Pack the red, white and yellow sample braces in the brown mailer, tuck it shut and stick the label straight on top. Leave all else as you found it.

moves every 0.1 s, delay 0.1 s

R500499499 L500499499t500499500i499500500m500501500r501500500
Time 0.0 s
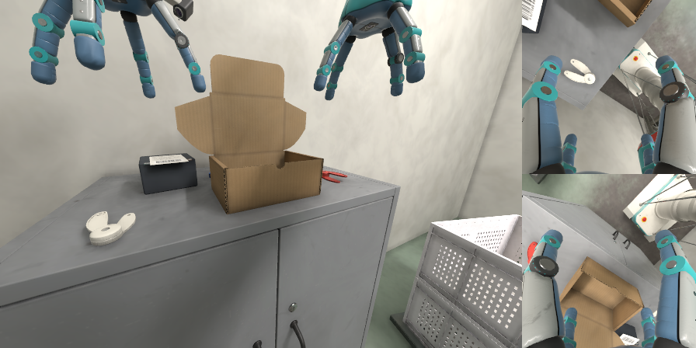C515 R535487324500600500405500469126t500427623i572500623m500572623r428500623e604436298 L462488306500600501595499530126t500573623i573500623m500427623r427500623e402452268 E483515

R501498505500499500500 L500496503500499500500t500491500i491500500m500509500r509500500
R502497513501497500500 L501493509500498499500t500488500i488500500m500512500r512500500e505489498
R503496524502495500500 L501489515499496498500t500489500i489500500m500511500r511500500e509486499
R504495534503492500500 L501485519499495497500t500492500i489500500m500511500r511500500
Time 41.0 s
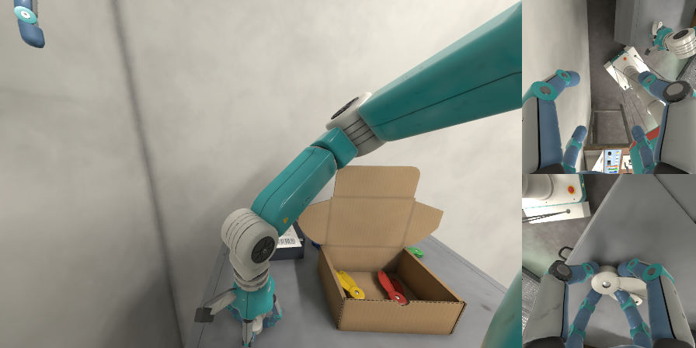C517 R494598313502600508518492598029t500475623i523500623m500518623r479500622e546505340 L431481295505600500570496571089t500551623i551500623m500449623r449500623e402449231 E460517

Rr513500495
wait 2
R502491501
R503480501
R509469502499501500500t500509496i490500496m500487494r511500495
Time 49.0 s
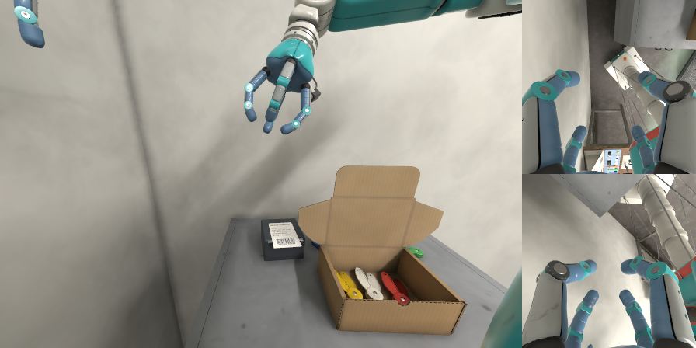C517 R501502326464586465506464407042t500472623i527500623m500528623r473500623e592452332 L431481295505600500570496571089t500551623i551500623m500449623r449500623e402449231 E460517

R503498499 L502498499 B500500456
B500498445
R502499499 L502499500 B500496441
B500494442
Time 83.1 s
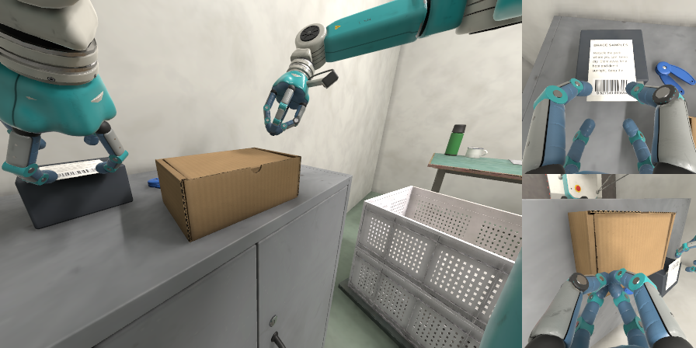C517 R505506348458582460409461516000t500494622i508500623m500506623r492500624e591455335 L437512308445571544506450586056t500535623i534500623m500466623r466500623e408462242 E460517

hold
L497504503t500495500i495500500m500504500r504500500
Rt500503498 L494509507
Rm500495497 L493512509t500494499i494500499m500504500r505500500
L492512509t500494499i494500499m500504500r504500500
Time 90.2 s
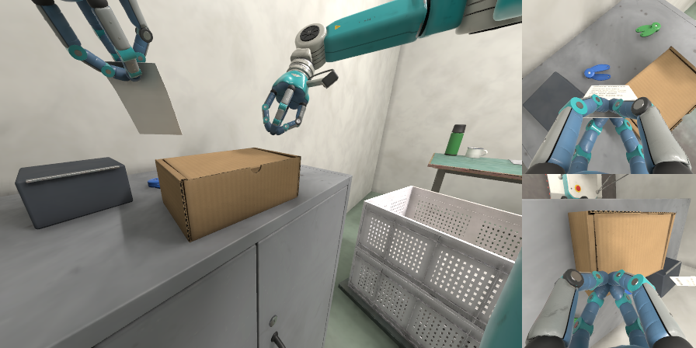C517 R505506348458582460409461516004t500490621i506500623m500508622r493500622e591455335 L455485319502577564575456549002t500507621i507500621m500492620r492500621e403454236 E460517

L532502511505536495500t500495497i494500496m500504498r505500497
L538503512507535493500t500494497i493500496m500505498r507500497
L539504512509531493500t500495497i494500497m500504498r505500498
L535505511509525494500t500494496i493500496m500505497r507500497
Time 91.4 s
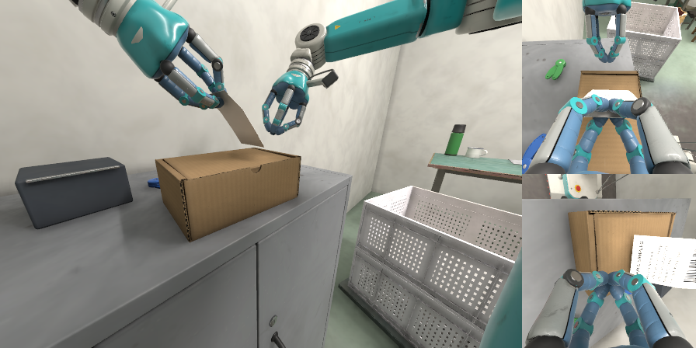C517 R505506348458582460409461516004t500490621i506500623m500508622r493500622e591455335 L481493327561560552578443474002t500507621i508500621m500492621r492500621e407479243 E460517

hold
hold
hold
hold
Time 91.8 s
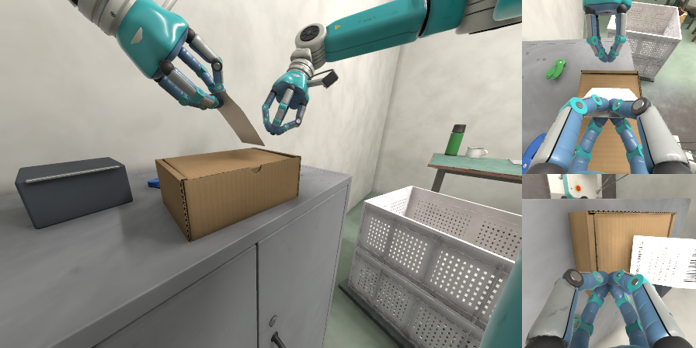C517 R505506348458582460409461516004t500490621i506500623m500508622r493500622e591455335 L481493327561560552578443474002t500507621i508500621m500492621r492500621e406479243 E460517

hold
hold
hold
Lt500495497r503500499
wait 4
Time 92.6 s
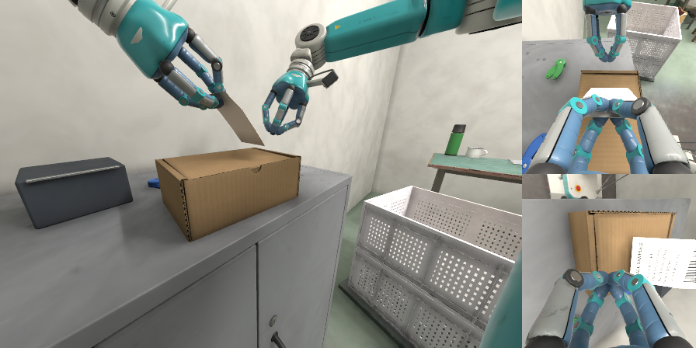C517 R505506348458582460409461516004t500490621i506500623m500508622r493500622e591455335 L480493327561560552578443474002t500507621i508500621m500492621r492500621e406479243 E460517

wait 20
Lm499501499r502499499
hold
hold
hold
hold
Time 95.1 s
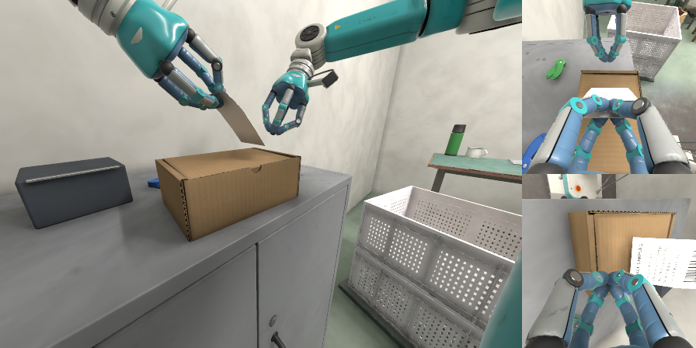C517 R505506348458582460409461516004t500490621i506500623m500508622r493500622e591455335 L481493327561560552578443474002t500507621i508500621m500491620r492500621e406479243 E460517

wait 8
Lm499502500r502499499
Lm499502500r502499499
Lm499502499r502499499
Lm499502499r502499499
Lm499502499r502498499
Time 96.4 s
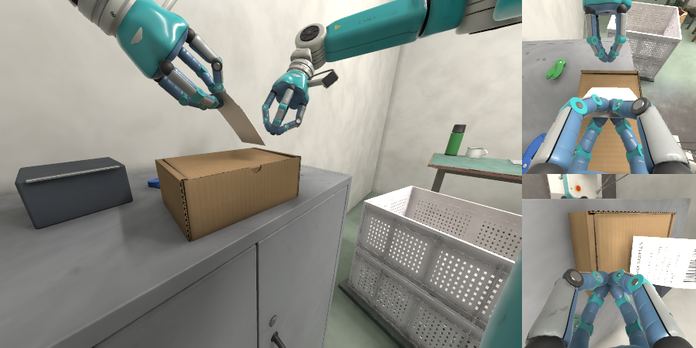C517 R505506348458582460409461516004t500490621i506500623m500508622r493500622e591455335 L481493327561560552578443474002t500507621i508500621m500491621r492500621e406479243 E460517

Lm499502499r502498499
Lm499502499r502498499
Lm499502499r502498499
Lm499502499r502498499
Lm499502499r502498499
Lm499502499r502498499
Lm499502499r502498499
Lm499502499r502498499
Lm499502499r502498499
Lm499502499r503498499
Lm499502499r503498499
Lm499502499r503498499
Lm499502499r502498499
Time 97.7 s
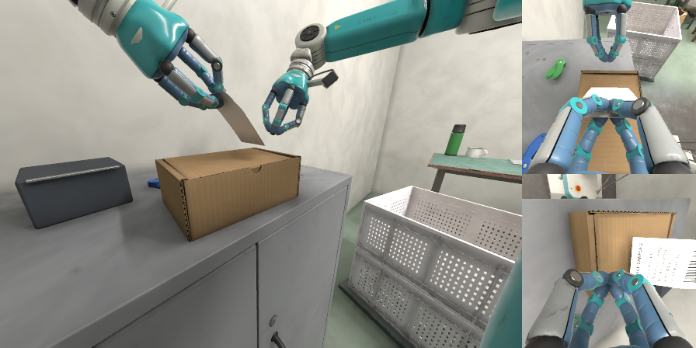C517 R505506348458582460409461516004t500490621i506500623m500508622r493500622e591455335 L481493327561560552578443474002t500507621i508500621m500491621r492500621e406479243 E460517

Lm499502499r502498498
Lm499502499r503498498
Lm499502499r503498499
Lm499502499r503498499
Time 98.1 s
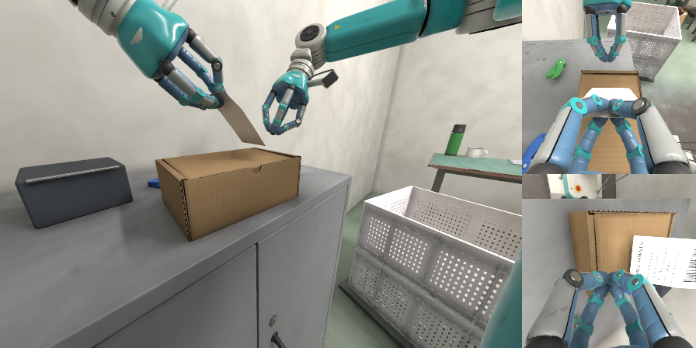C517 R505506348458582460409461516004t500490621i506500623m500508622r493500622e591455335 L481493327561560552578443474002t500507621i508500621m500491621r492500621e406479243 E460517

Lm499502499r503498499
Lm499502499r503498498
Lm499502499r503498498
Lm499502499r503498499
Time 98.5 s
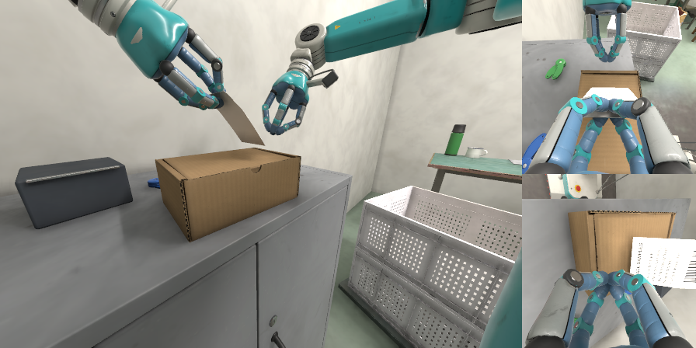C517 R505506348458582460409461516004t500490621i506500623m500508622r493500622e591455335 L481493327561560552578443474002t500507621i508500621m500491621r492500621e406479243 E460517

Lm499502499r503498499
Lm499502499r503498499
Lm499502499r503498498
Lm499502499r503498498
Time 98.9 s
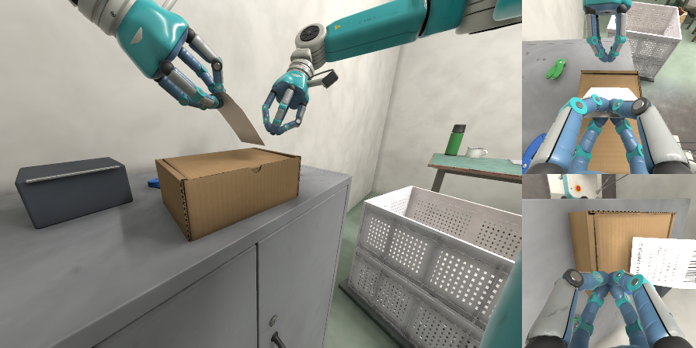C517 R505506348458582460409461516004t500490621i506500623m500508622r493500622e591455335 L481493327561560552578443474002t500507621i508500621m500491621r492500621e406479243 E460517

Lm499502499r503498498
Lm499502499r503498499
Lm499502499r503498499
Lm499502499r503498499
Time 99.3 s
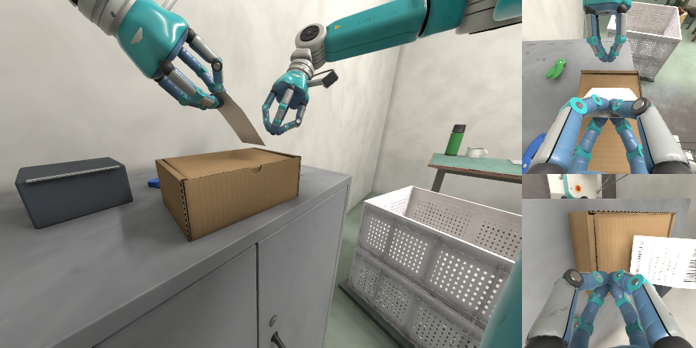C517 R505506348458582460409461516004t500490621i506500623m500508622r493500622e591455335 L481493327561560552578443474002t500507621i508500621m500491621r492500621e406479243 E460517

Lm499502499r503498498
Lm499502499r503498498
Lm499502499r503498498
Lm499502499r503498499
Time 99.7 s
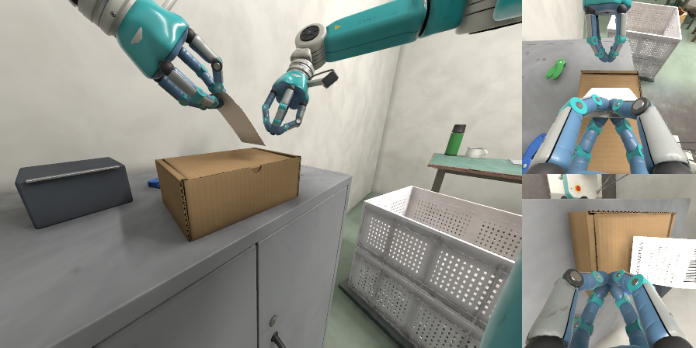C517 R505506348458582460409461516004t500490621i506500623m500508622r493500622e591455335 L481493327561560552578443474002t500507621i508500621m500491621r492500621e406479243 E460517

Lm499502499r503498499
Lm499502499r503498499
Lm499502499r503498498
L501501500m499502499r503498498
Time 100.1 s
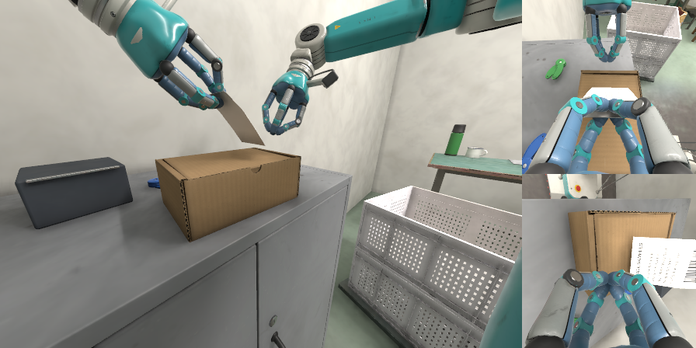C517 R505506348458582460409461516004t500490621i506500623m500508622r493500622e591455335 L481493327561560552578443474002t500507621i508500621m500491621r492500621e406479243 E460517

L502505502500499501500m499502499r503498498
R498499497 L502508504500498501500m499502499r503498499
R491500491 L502508503m499502499r503498499
R485501485501500500500 L501507501m499502499r503498499
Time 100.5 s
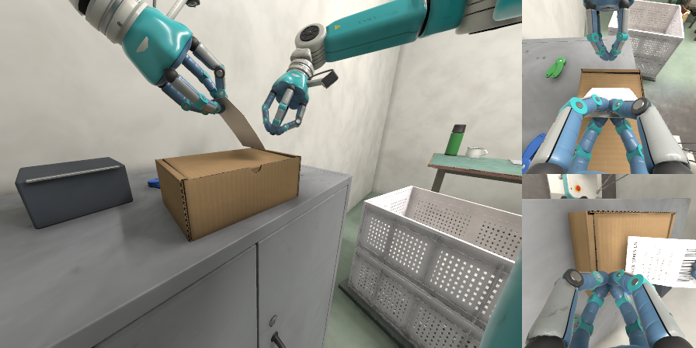C517 R504506348458582460409461516004t500490621i506500623m500508622r493500622e590455335 L481495328560560553579444475002t500507621i508500621m500491621r492500621e407480243 E460517

R481502482 L500507500m499502499r503498498
R480504481501501501500 L498507498m499502499r503498498
R481508482 L495508495m499502499r503498498
R484511484e490499504 L492510492m499502499r503498499
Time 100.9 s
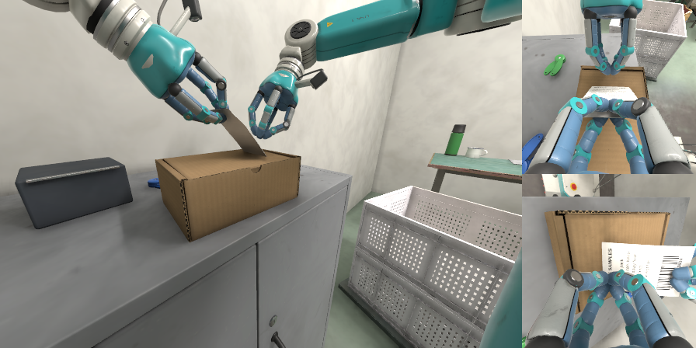C517 R496508341458582461409461516004t500490621i506500623m500508622r493500622e587455337 L481499328559560553579444475002t500507621i508500621m500491621r492500621e407482243 E460517

R489514489501500501500 L491513491m499502499r503498499
R495513494 L492515492m499502499r503498499
R499511497 L493516493m499502499r503498498
R501508499 L494517493m499502499r503498498
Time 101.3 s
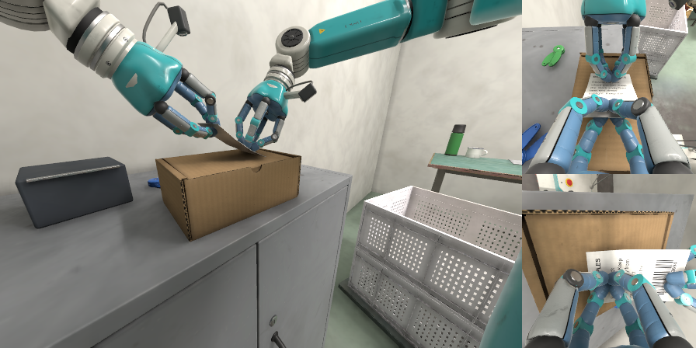C517 R491514336457582462410460515004t500490621i506500623m500508622r493500622e584456338 L477505325559560554579444475002t500507621i508500621m500491621r492500621e403486240 E460517

R501506500t500503498i491500495m500491495r507500496 L495516494t500497498m499504498r505498497
R501507500t500507496i485500490m500485491r513500492 L497512496i495500497m499504498r506498497
Rt500508496i483500489m500484490r514500491 L499506499m499502499r504498498
Rt500508497m500484491r514500492 Lm499502499r504498498
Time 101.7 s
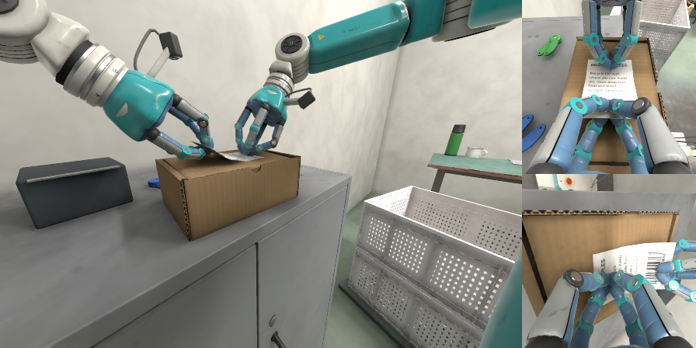C517 R491516336456582463410459516002t500492619i505500623m500508622r495500621e583456339 L475512323559560554579444475002t500507621i508500621m500492620r492500621e401490237 E460517

Ri484500490m500484491 L500499500t500496498i496500498m499502499r504498498
Lt500497499m499503499r505499498
Rt500508497r514500492 Lt500496498m499502499r504498498
Ri483500490m500483491 Lm499502499r504498498
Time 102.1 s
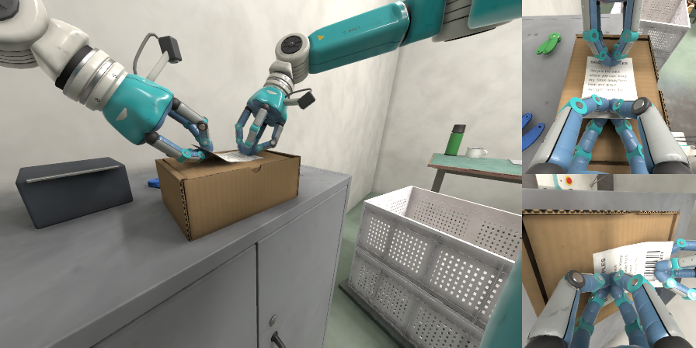C517 R491516337456582463410459515000t500493620i505500623m500507622r495500621e583456339 L475513323559560554579444475002t500507621i508500621m500492621r492500621e401491237 E460517

Rr515500492 Lm499502499r504498498
Rr515500491 Lm499502499r504498498
Rt500508497m500483490 L500499501m499502499r504498498
Lm499502499r504498498
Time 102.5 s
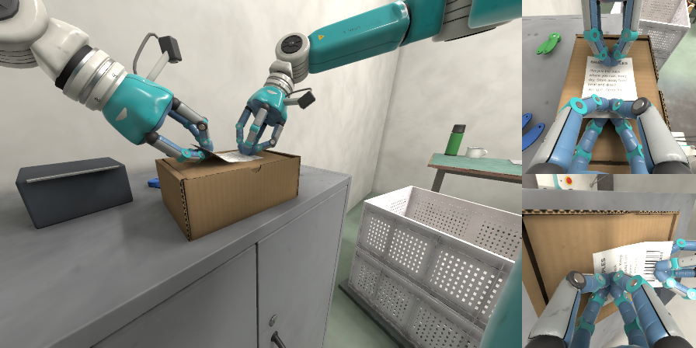C517 R491516337456582463410459515000t500494620i506500623m500507623r495500622e583456339 L475513323559560553579444475002t500507621i508500621m500492621r492500621e400491237 E460517

Lm499502499r504498498
Rt500508496 Lm499502499r504498498
Lm499502499r504498498
Lt500497498m499502499r503499498
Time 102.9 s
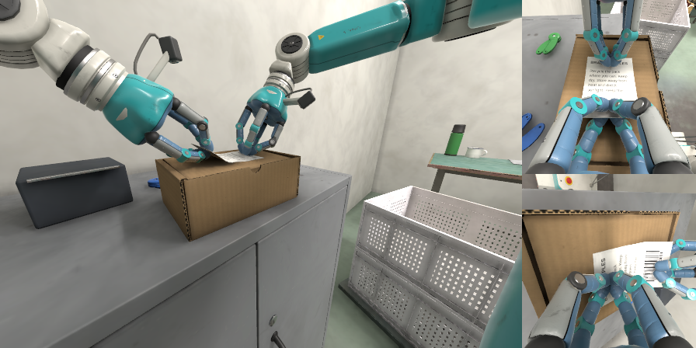C517 R491515337456582463410459515000t500494621i506500623m500507623r495500622e583456339 L475513323559560553579444475002t500507621i508500621m500492621r492500621e401491237 E460517

R501505499 L499498501t500499499i498500499m500501499r501499499
R501504499 Lt500501500i501500500m500499500r499500500
L500498500t500502500i502500500m500498500r498500500
L500498500t500503500i503500500m500497500r497500500
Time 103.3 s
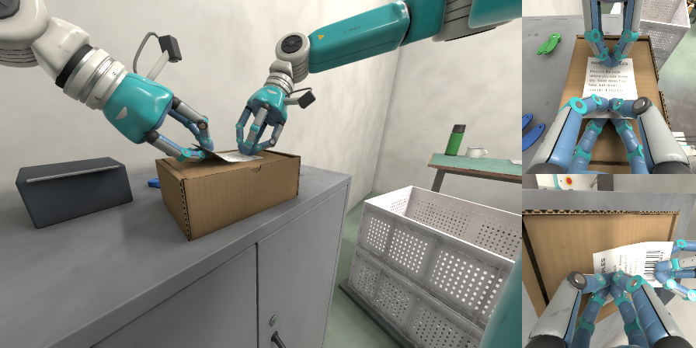C517 R491515337456582463410459516000t500494621i506500623m500507623r495500622e583456339 L474512323559560553579444475004t500508622i509500621m500491621r491500621e401490237 E460517

Lt500504500i504500500m500496500r496500500
Lt500509501i507500501m500491501r490500501
Lt500508501i508500501m500492502r488500502
Lt500506501i507500501r487500502
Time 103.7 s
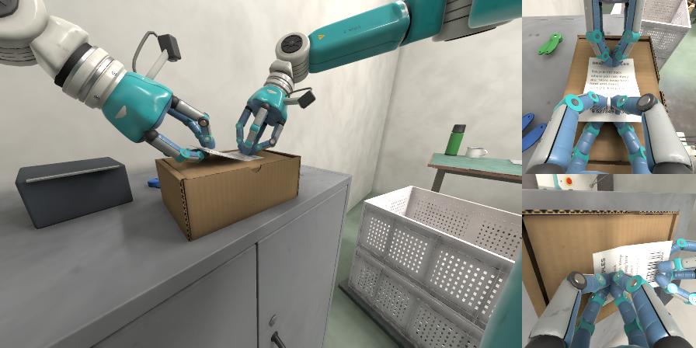C517 R491515336456582463410459515000t500494621i506500623m500507623r495500622e583456338 L474512324559560554579444475017t500515622i514500622m500485621r487500621e401490237 E460517

Lt500503501r488500503
Li502500501r490500503
Li501500501m500499501r491500503
Lt500501500
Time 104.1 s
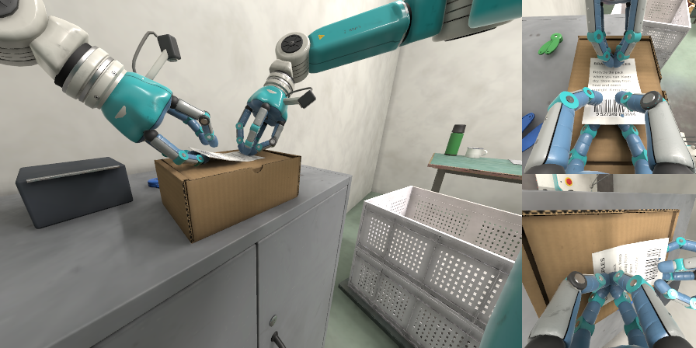C517 R491515336456582462410459515000t500494621i506500623m500507623r495500622e583456338 L474512324559560554579444475025t500519623i519500623m500481623r479500622e401490237 E460517

hold
hold
L498499497r500500501
L495499495r502500500
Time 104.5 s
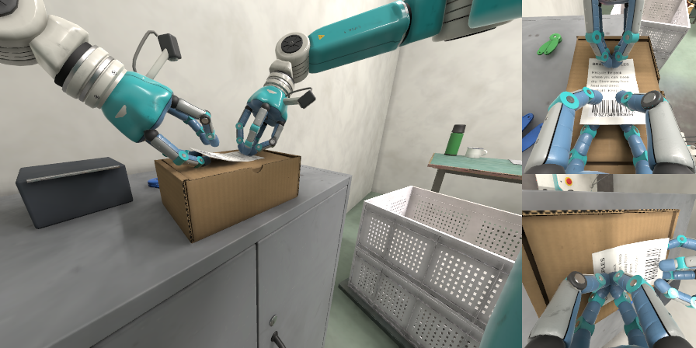C517 R491515336456582463410459516000t500494621i506500623m500507623r495500622e583456339 L474512323559560554579444475026t500520623i520500623m500480623r475500624e401490237 E460517

L493498495r503500500
L493497495r503500499
L492497493r503500499
L491495492r503500499
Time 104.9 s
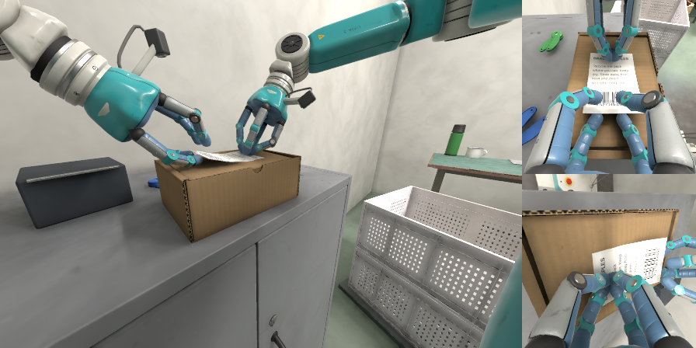C517 R491515336456582462410459516000t500494621i506500623m500507623r495500622e583456339 L471511321559560554579444475026t500520623i520500623m500480623r478500624e398490235 E460517

L492491494
L496487496
L502487501
L508489507
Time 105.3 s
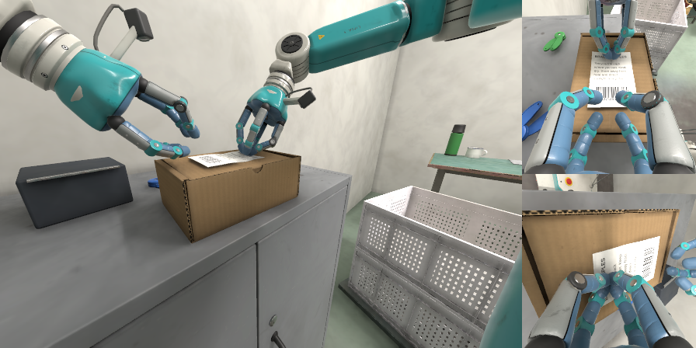C517 R491515336456582463410459515000t500494621i506500623m500507623r495500622e583456339 L469507318559560554579444475026t500520623i520500623m500480623r480500623e395489233 E460517

L514492511
L517495513
L518498515
L519501515499501500500
